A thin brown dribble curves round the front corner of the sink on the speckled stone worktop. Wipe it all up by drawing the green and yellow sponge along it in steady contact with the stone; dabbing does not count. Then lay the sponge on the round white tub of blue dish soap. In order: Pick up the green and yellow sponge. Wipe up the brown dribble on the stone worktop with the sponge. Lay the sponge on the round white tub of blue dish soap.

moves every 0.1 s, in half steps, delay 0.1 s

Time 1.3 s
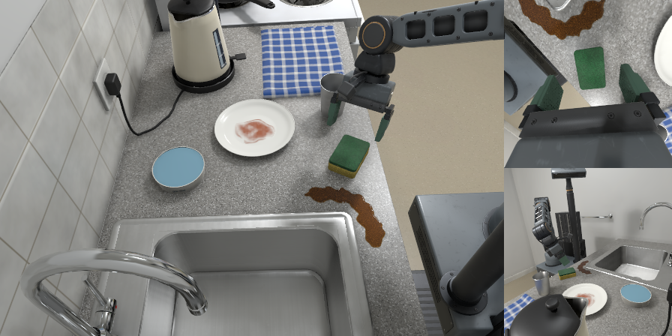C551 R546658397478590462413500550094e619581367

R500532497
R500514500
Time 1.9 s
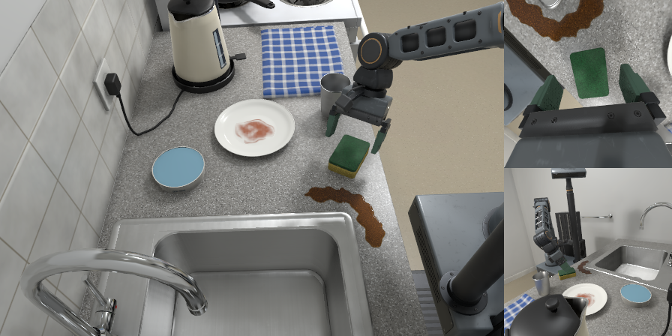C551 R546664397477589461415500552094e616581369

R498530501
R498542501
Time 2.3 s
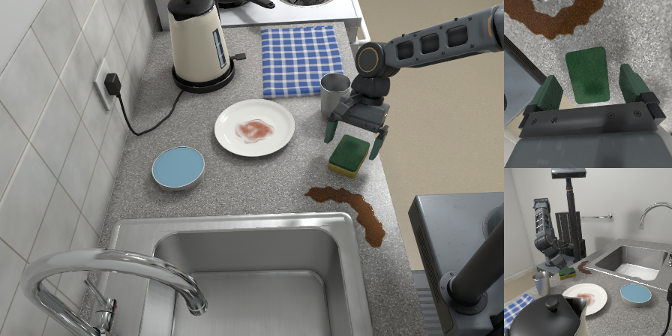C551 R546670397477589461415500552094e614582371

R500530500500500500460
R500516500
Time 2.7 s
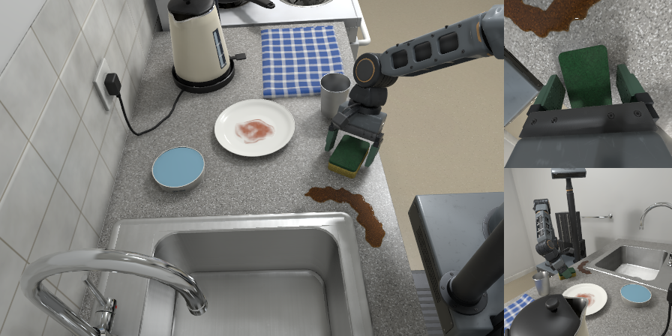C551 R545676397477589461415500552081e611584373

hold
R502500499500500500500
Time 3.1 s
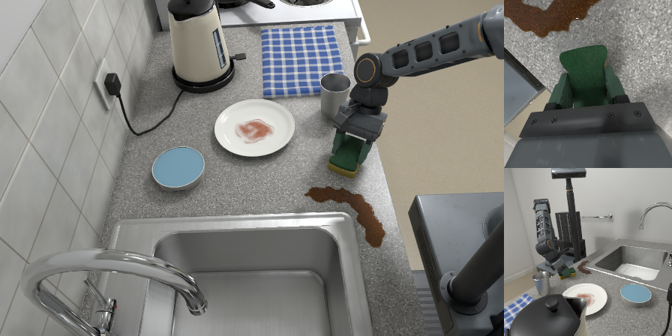C551 R546675397476589461415500552050e612583373

hold
hold
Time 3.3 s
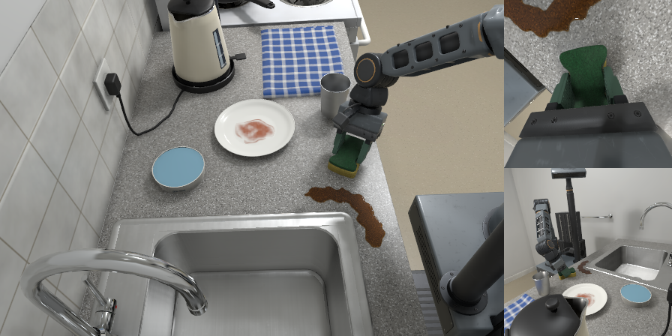C551 R545675397476589461415499552048e612583373

R502482496
R502464489499498498500
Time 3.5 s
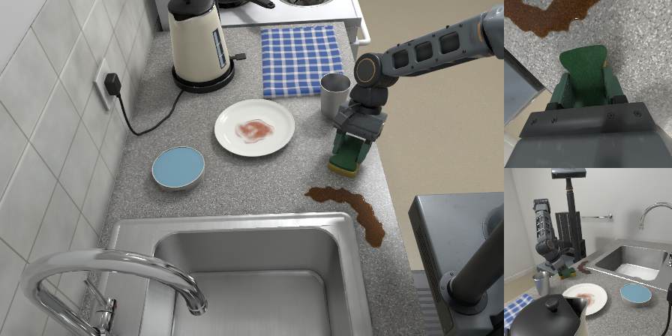C551 R545675397476589461415500552048e612583373

R503452465500492500500
R505454441500486500500
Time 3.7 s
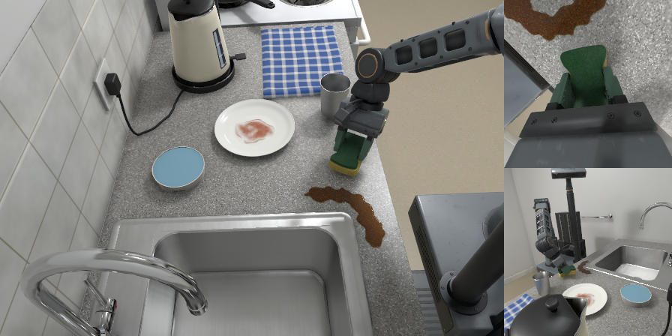C551 R546671395477589461414500551047e613583371

R508468414500478500500
R510488397500472500500
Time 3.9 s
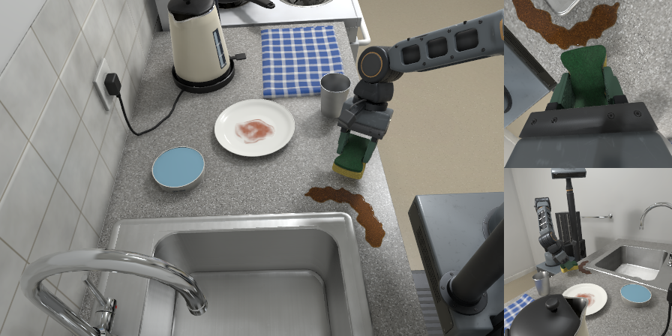C551 R546666388479589460411500546047e617581368

R510504387500470500500
R512510383500468500500
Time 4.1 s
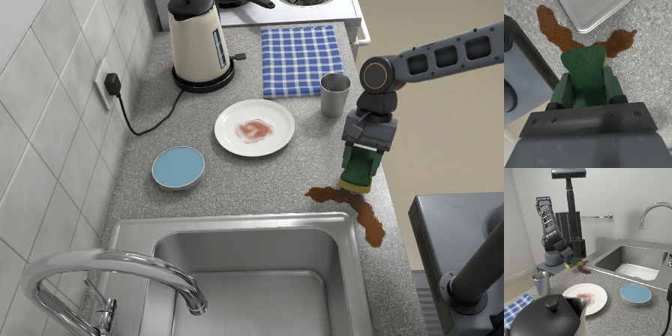C551 R548666377483589458407500536047e619580364

R513512382499466498500
R513512385499466498500
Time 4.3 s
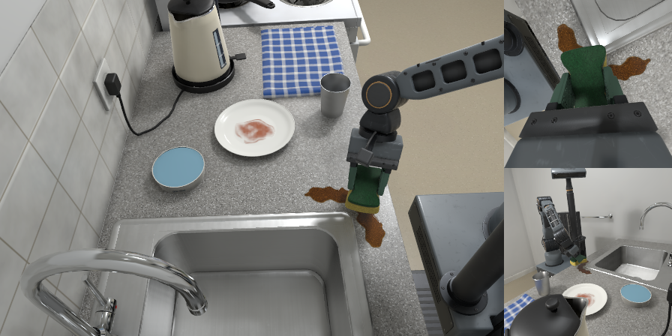C551 R549667365489589457403500525047e621579360

R510510394498470501500
R508510408498476501500
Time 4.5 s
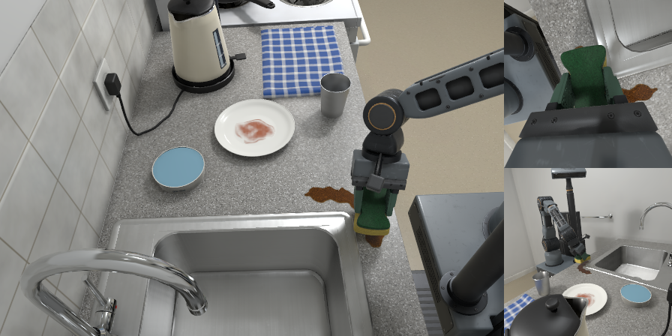C551 R550668353494589456401500513047e622579358

R508508434498482501500
R505506456500488500500
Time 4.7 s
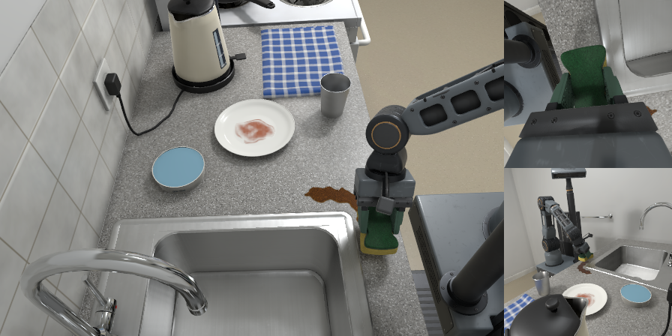C551 R551669344498589455400500505047e622579357

R502502479499494498500
R500500493
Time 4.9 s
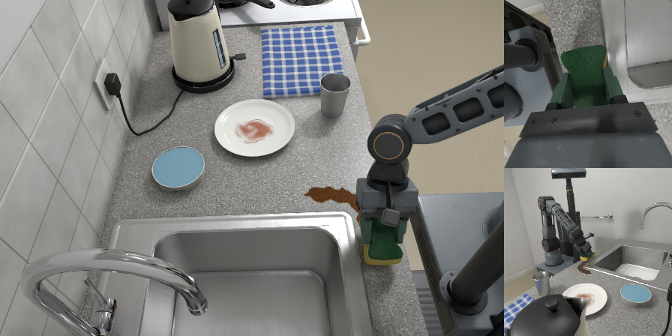C551 R552670340499589455400500501047e622579356

hold
R500500500498500501500
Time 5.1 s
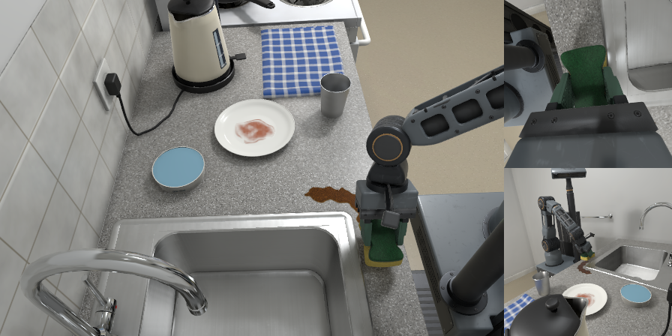C551 R551670340500589455400500501047e622579356

hold
hold
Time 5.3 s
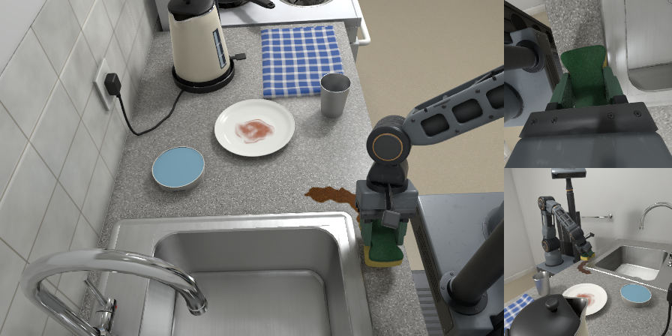C551 R551670340500589454400500501047e622579356

R500516503
R500530507
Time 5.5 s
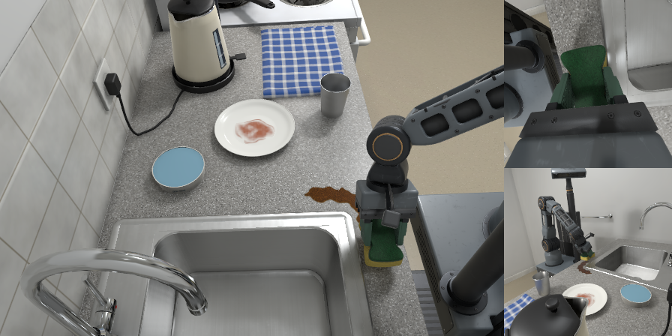C551 R551670340499589454400500501047e622579356

R501536514
R501528524
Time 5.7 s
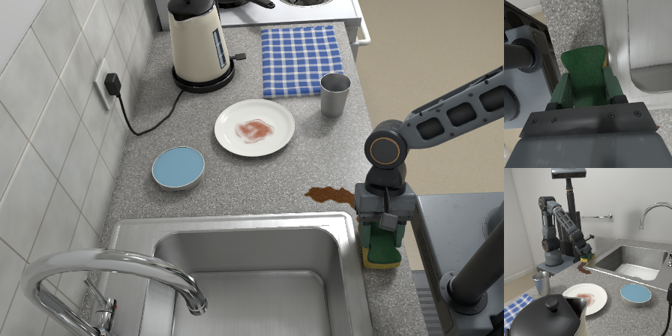C551 R551674341499589454400500501047e620579356

R500516540
R500508553502500499496
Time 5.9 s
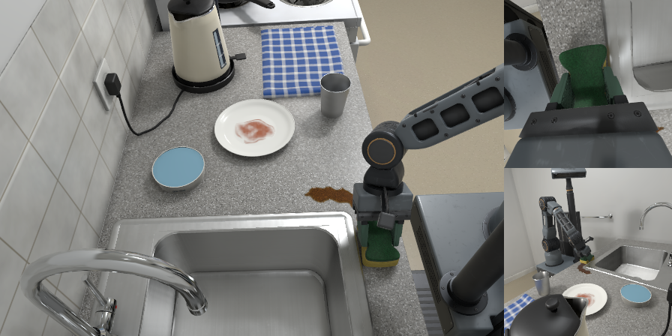C551 R551676344499589454400500501048e618580357

R500506560502500499509
R499504561
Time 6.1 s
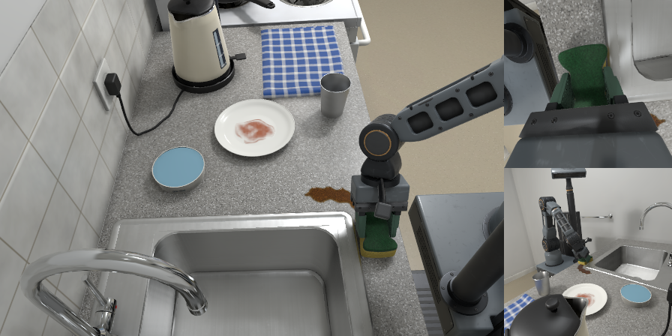C551 R551676349500589454400500501048e617580358

R499502561
R499504561
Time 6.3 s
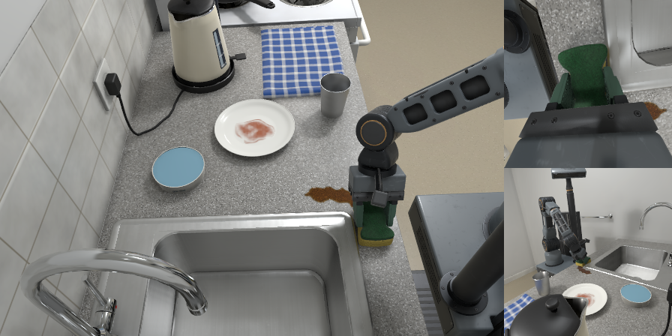C551 R551676355500589454400500501048e616580360

R499504561
R496502561
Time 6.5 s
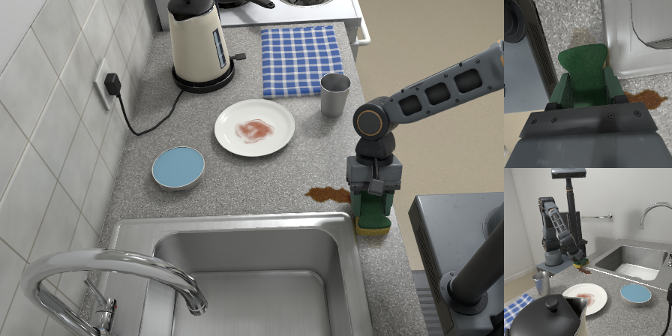C551 R551676361500589454400500501049e614581362

R490502560
R484504555
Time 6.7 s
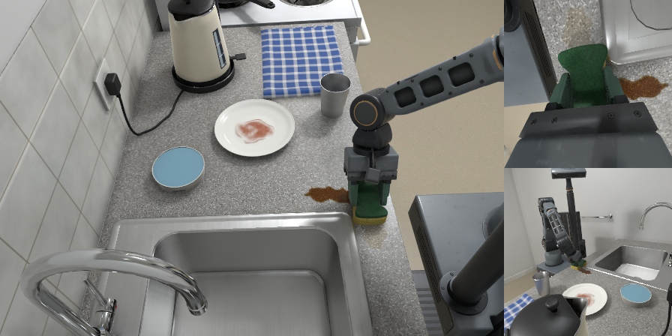C551 R550676368500589454400500501049e613581364

R468504544
R453502531501500502500
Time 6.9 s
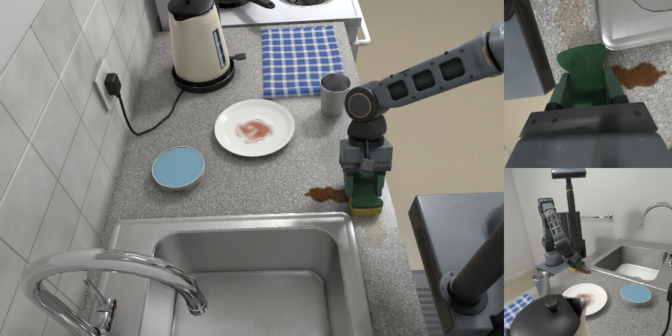C551 R549676373500589454400500501049e611582366

R442504516
R439504506
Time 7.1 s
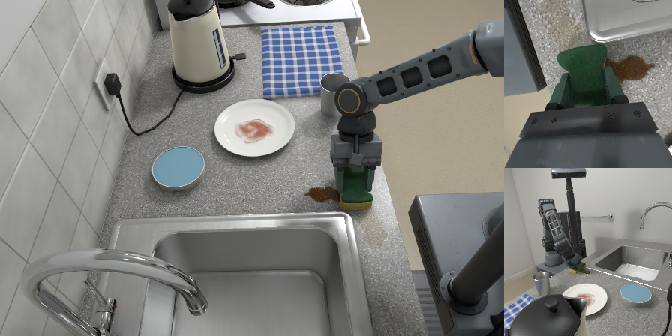C551 R543676375500589454400500501049e607584368

R438504501
R437502500
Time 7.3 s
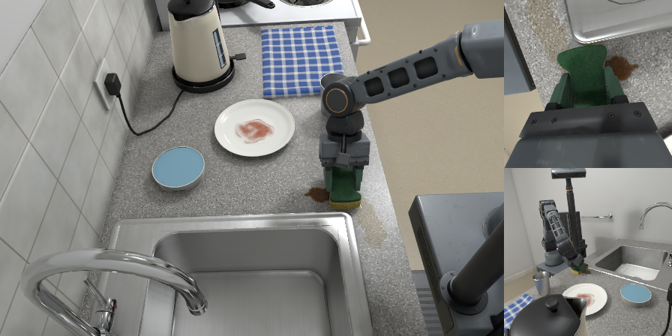C551 R537676376500589454400500501049e603586369

R437502500
R439504499
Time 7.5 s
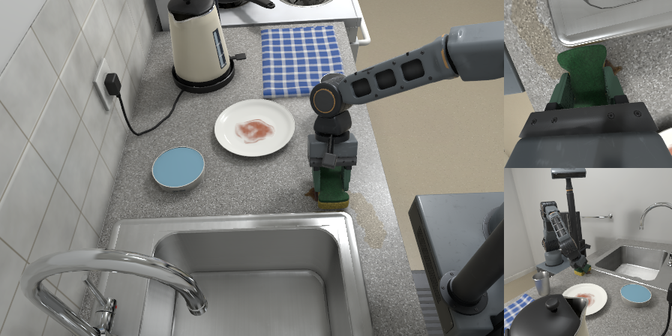C551 R531676376500589454400500501049e599588370

R440504500
R438502501
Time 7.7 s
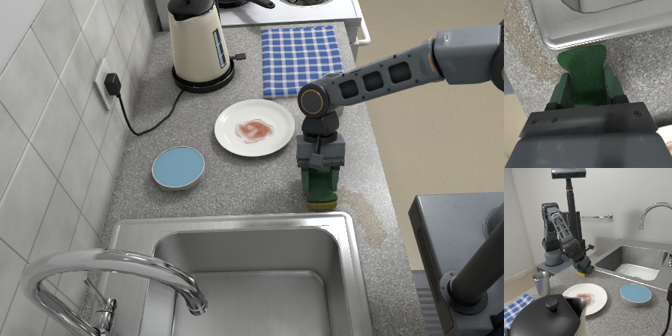C551 R525676376500589454400500501049e595591371

R436492501500506500500
R435480504500512500500
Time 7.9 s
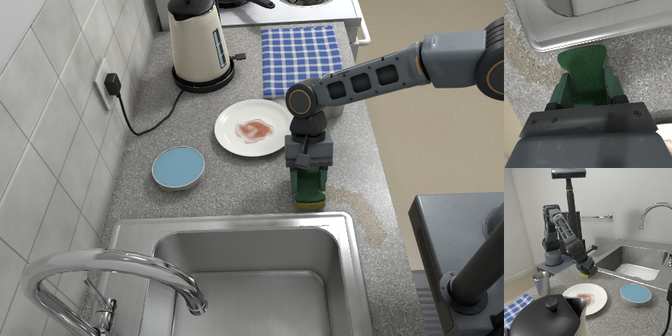C551 R519676376500589454400500501049e591594372

R438464507501518502500
R443452511501522502500
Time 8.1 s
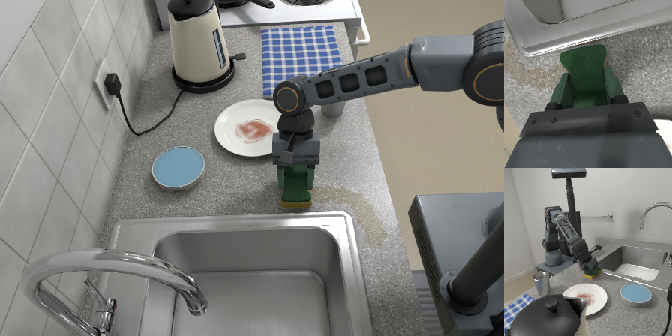C551 R512673377498589455400501506048e587596373

R454456509500520500500
R469470509498514501500
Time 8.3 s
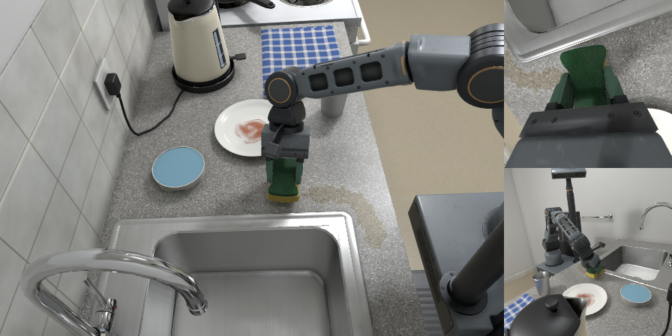C551 R507668378494589455401500514048e585598373

R485484504498508501500
R496492501
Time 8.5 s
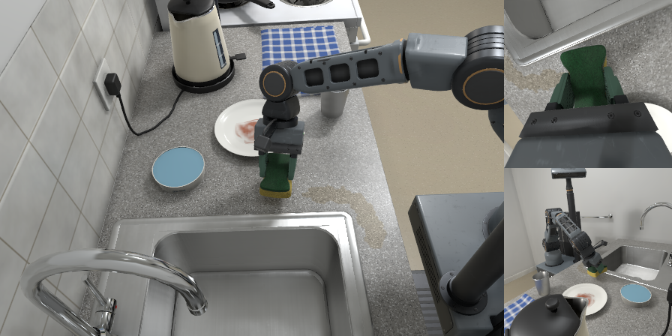C551 R504666379492589455402500518048e584599373

hold
hold
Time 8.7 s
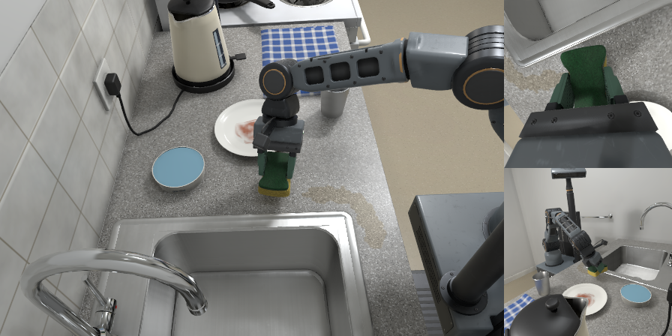C551 R504665379491589455402500519048e584599373

R485496504498512501500
R468490507496528501500
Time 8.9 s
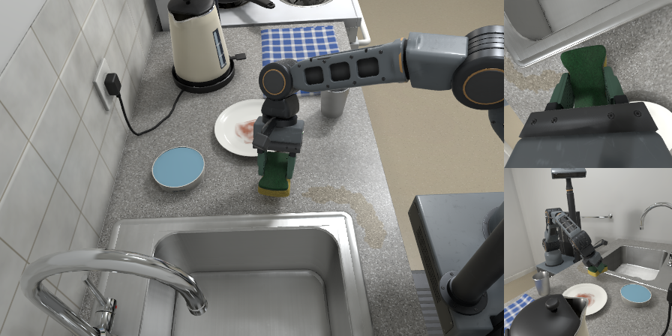C551 R504665379491589455402500520048e584599373

R446484511494546502500
R430480513491560504500
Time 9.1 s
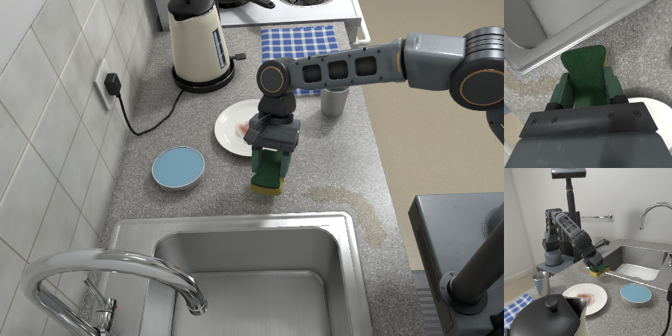C551 R499664380485588455405500532048e584599374

R416476518490570507500
R408478522492572509500
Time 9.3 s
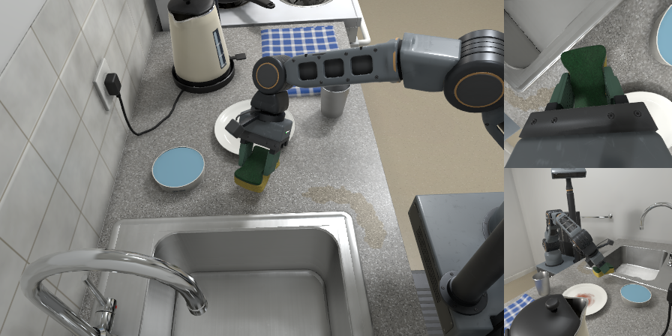C551 R491662381473586457415500553048e582601374

R404482522493572510500
R401486522493572510500
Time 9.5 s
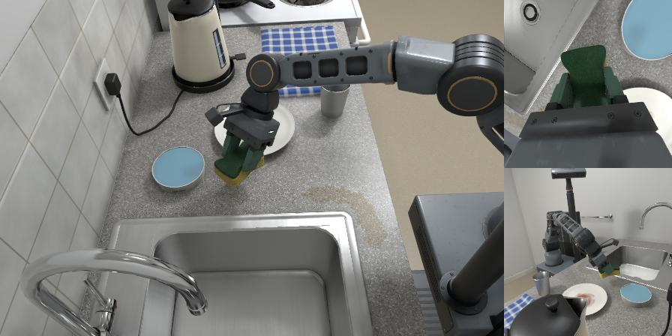C551 R482659383461584463432500573048e580603374

R398490524494570512500
R398496527496566511500
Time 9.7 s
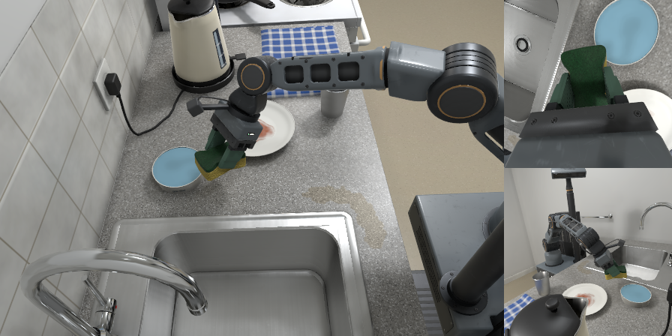C551 R471658386449582472453500588048e577606374

R404504525498560511500
R413516524498552511500
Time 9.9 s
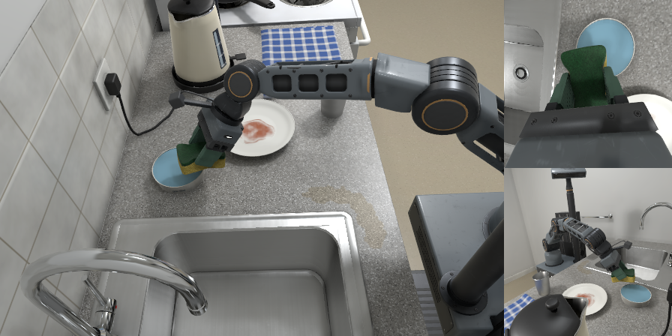C551 R461658389442580484474501596048e572612374

R435530514499536508500
R460542510501522504500
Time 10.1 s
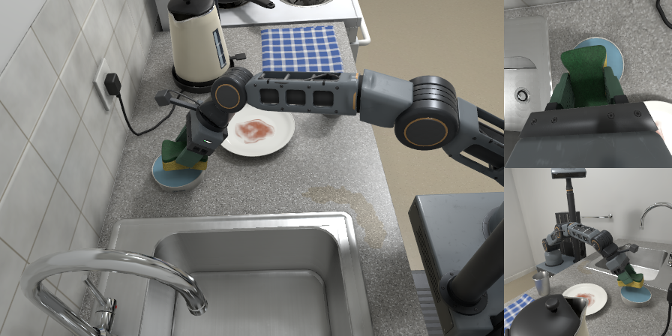C551 R452660391437577494491501600048e567621373

R480540503
R491534502
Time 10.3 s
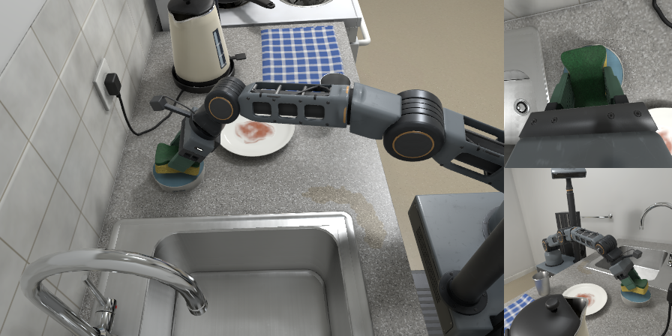C551 R449664392436577498497500600048e563628373

R496522501
R500512500500500500500
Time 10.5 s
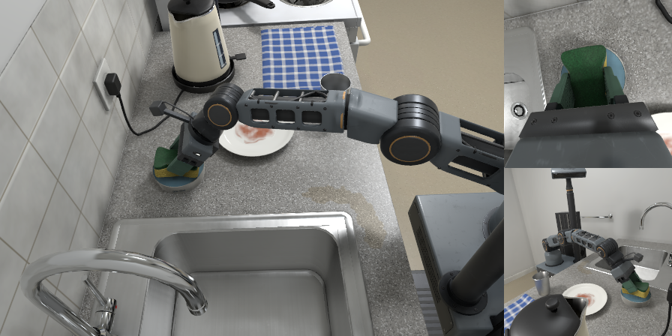C551 R448667391436577498497500600049e562630372

hold
hold
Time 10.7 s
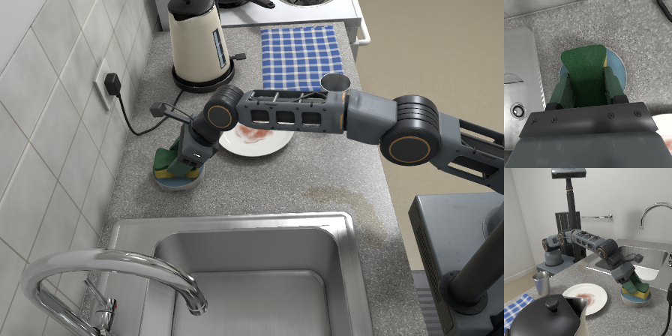C551 R448667391435576498497500600049e562631373

R501506502500500500536
hold
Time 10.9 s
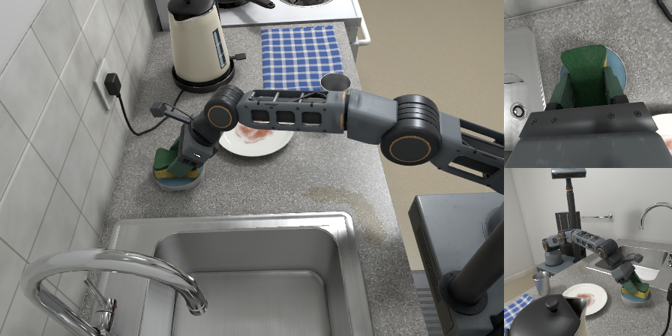C551 R448667391435576498497500600049e562630372

hold
hold
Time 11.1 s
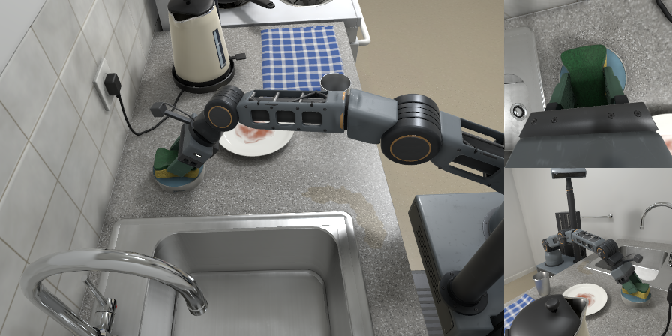C551 R448667392435576498497500600049e563630372

hold
hold
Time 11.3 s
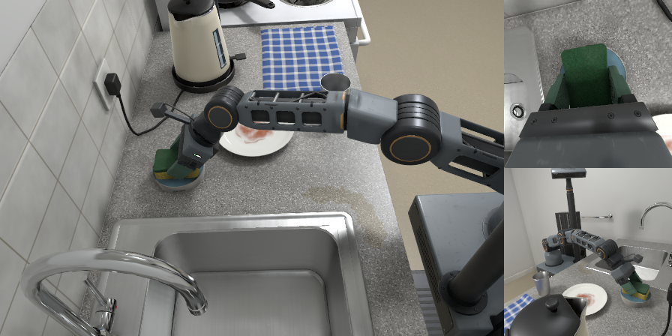C551 R448668392435576498497500600066e563630372

hold
hold
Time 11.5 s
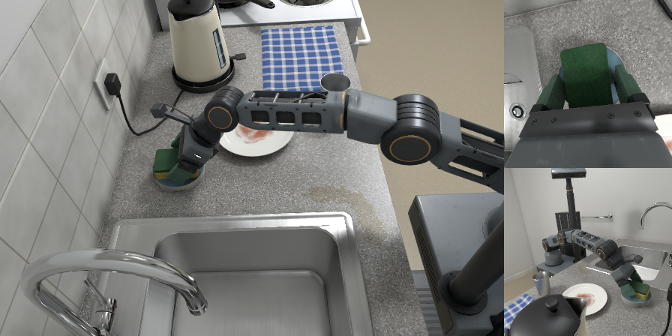C551 R448668392435576498497500600084e562630373

R502496499
R510480500
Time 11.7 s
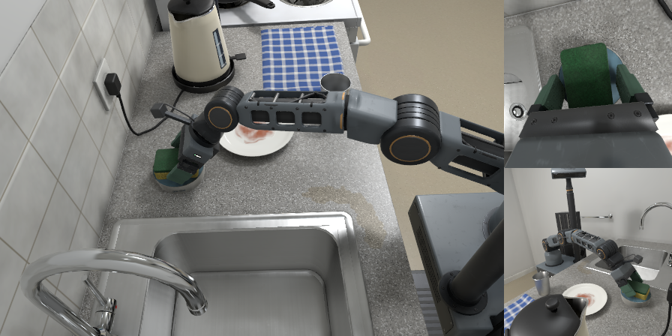C551 R448668392435576498497500600085e563630373

R520460500
R540442503
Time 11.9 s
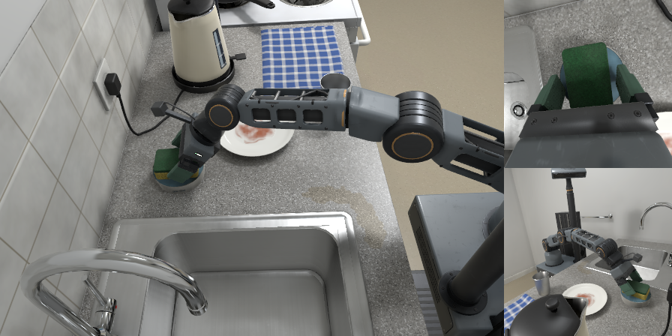C551 R449666392435576498497500600085e563628372

R555438503
R571440504
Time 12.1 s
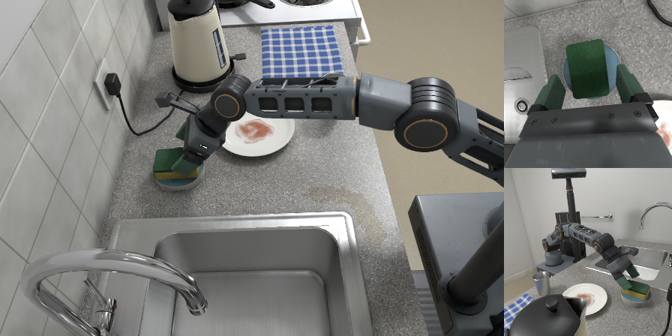C551 R454660392435576498497500600085e566621372

R577450502
R564464502
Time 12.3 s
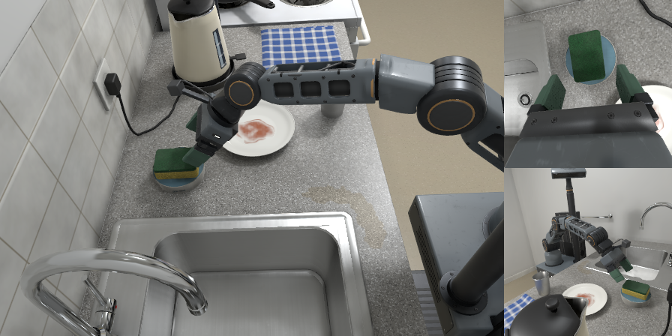C551 R461654392435576498497500600085e573610371

R544476502
R520490500
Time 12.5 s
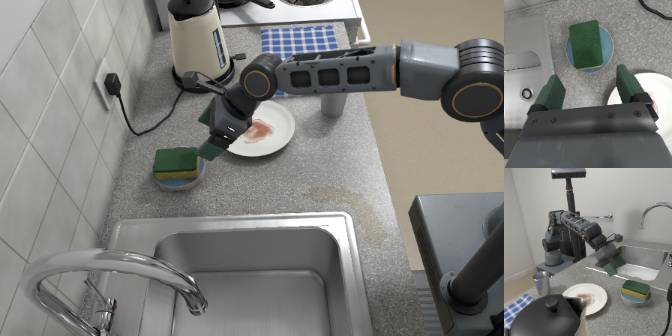C551 R468650392435576498497500600085e580602370

hold
hold
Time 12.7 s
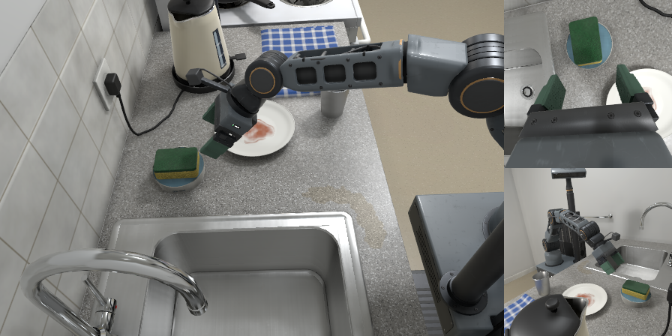C551 R469649392435576498497500600085e582600370

hold
hold
